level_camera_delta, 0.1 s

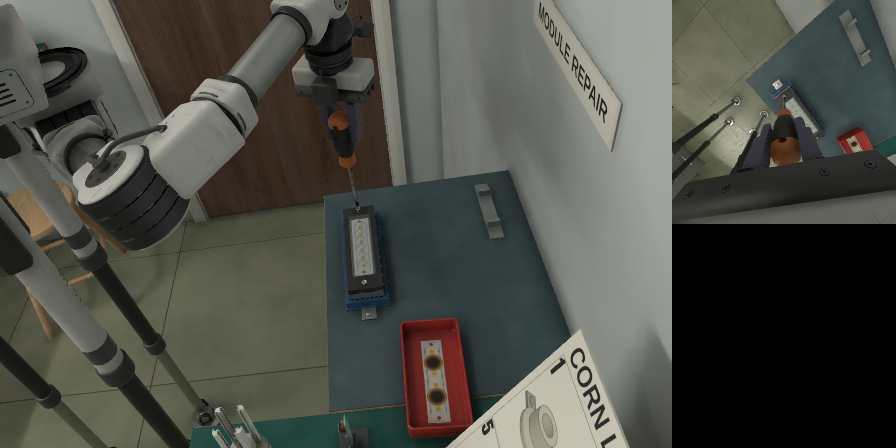R -75 541 752, -1 100 0, 92 1 -39, 31. Camera 759, -11 70 71, 99 16 0

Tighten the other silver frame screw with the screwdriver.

R501500500500441500490
